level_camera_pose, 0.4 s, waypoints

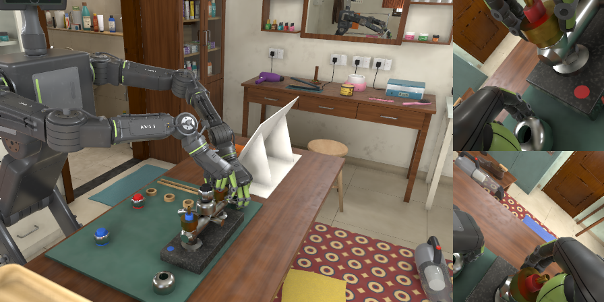R -5 535 926, 1 100 1, 92 -1 -39, 35, tips 10 23 123, 24 73 126, 5 73 126, -10 43 56, -22 42 51. L 42 625 1030, -1 100 0, -62 -1 78, 47, tips 15 -15 124, 24 -77 125, 6 -77 125, -10 -43 56, -22 -42 51. Base. Camera 652, 1 40 92, 100 -3 0
R499634482501600501592499461035t500500500i500500500m500500500r500500500l500500500 L511656507499600500438499578047t500500500i500500500m500500500r500500500l500500500 B500500500

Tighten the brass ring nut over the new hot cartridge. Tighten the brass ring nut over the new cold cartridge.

R498634482501600501589500454015t515532489i497478493m500479492 L510657508499600500438499578032t501482498i499508499m500507498
